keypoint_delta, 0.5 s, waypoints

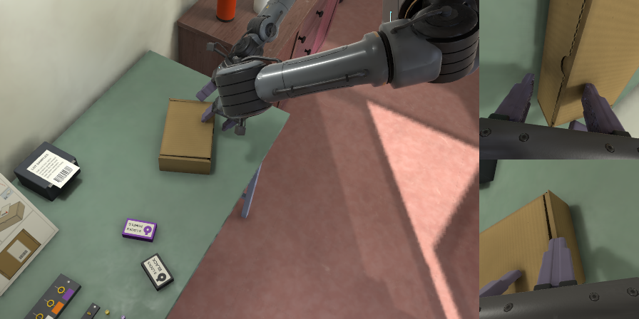R -19 965 909, -65 70 -29, 7 44 90, 0. L 29 977 817, -46 87 16, -88 -47 1, 64. Base. Camera 1830, 9 82 57, 99 -11 0

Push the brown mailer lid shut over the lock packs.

R502507500500500498501503507 L503511499505504501497499501 B500500500
